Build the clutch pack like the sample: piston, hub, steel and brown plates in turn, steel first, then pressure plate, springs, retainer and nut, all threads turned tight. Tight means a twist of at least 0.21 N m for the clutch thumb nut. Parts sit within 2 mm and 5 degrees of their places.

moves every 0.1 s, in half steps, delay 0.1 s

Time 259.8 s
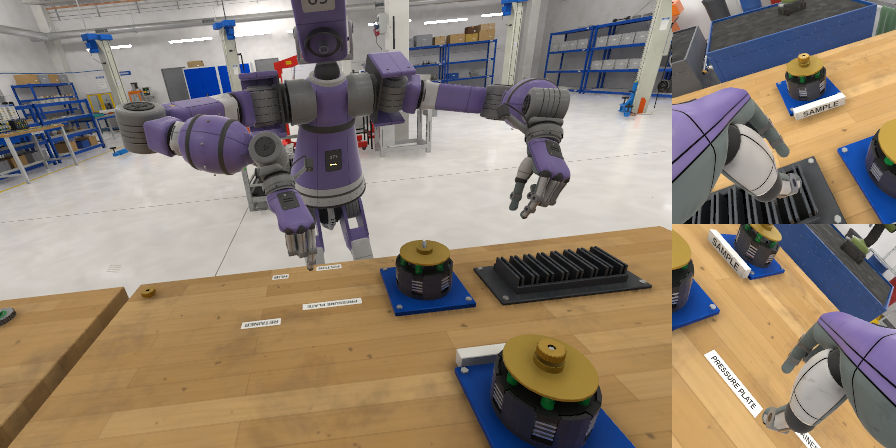C524 R471582393499600499543500410028t515517624i515577625m506544574r490540566e390517437 L585567401463593497493500600012t515472624i515434626m506457574r490460566e615529500

R388518506502496502500
R390516508502494500500
R392516509500494500500
R389516512500496500500
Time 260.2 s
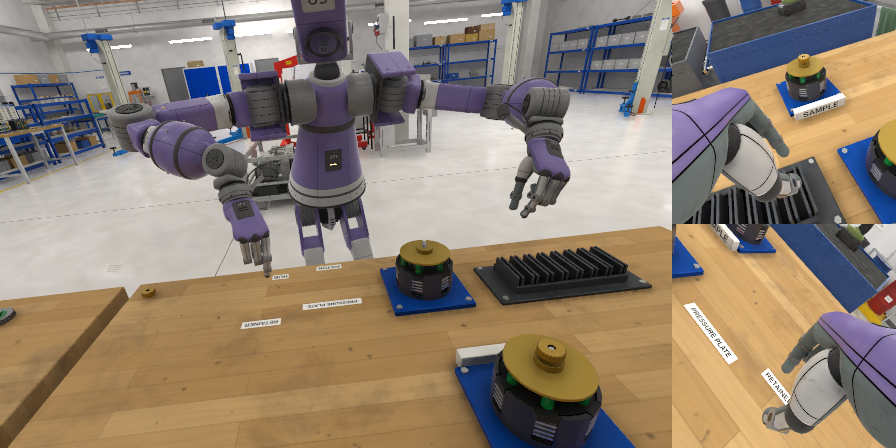C524 R448586395499600500546500411028t515517624i515577625m506544574r490540566e376518456 L585567401462593497493500600012t515472624i515434626m506457574r490460566e615529500

R391516514500496500500
R391516516500494500500
R393516517
R393514519500496502500e480502577
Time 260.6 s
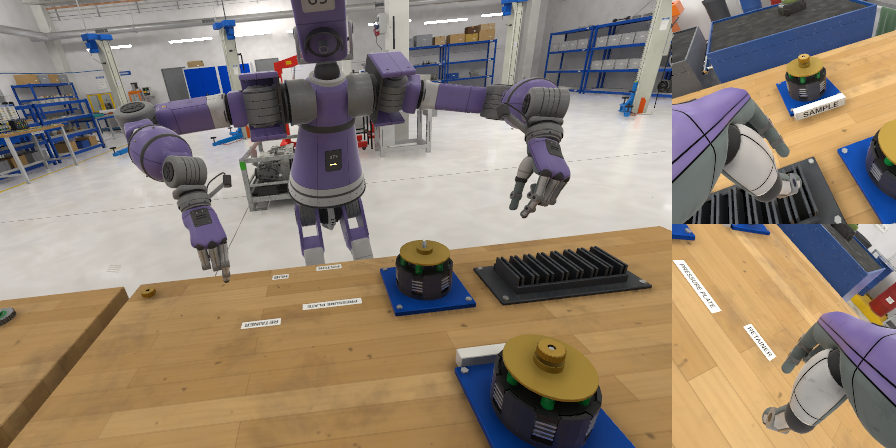C524 R426589399500600499549500413028t515517624i515577625m506544574r490540566e369518475 L585567401463593497493500600012t515472624i515434626m506457574r490460566e615529500

R392516522500494502500e488502574
R394514523500494500500e493504565
R390516524502494500500
R394516523502494500500
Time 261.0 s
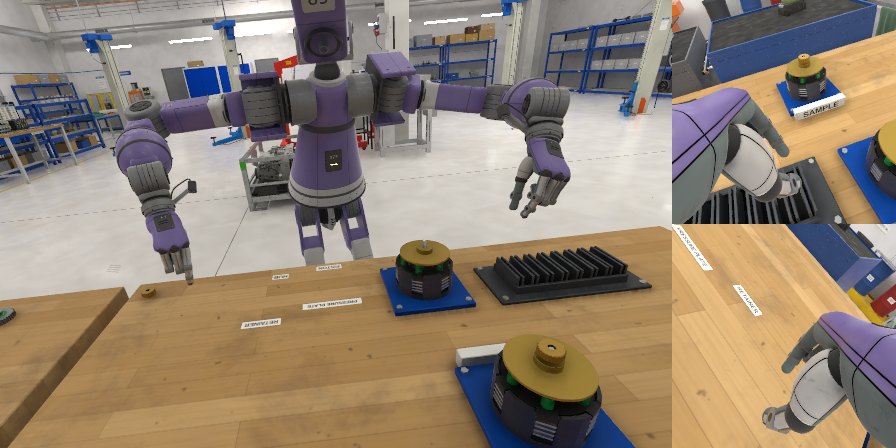C524 R404592404500600500552500414028t515517624i515577625m506544574r490540566e367518489 L585567401463593497493500600012t515472624i515434626m506457574r490460566e615529500

R396514523500494500500
R400514523500494500500
R415512517e501516526
R433510513500496502500e501520514
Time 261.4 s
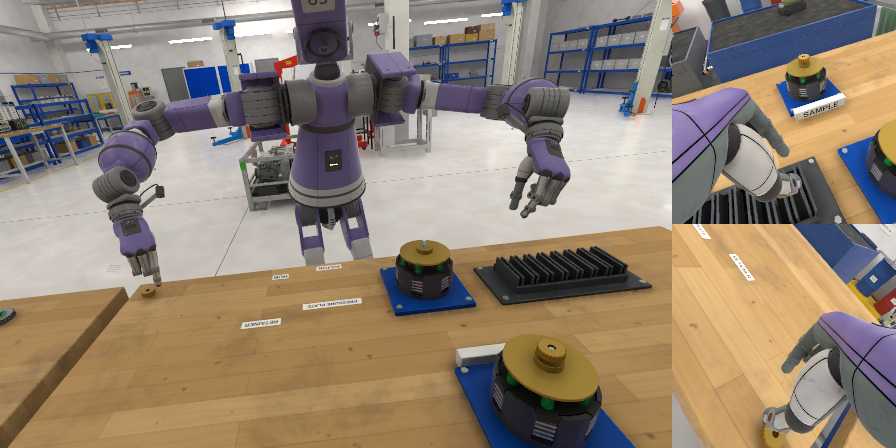C524 R384595409500600500555500416028t515517624i515577625m506544574r490540566e367520496 L585567401463593497493500600012t515472624i515434626m506457574r490460566e615529500

R459506508e501510508
hold
R496498500
hold
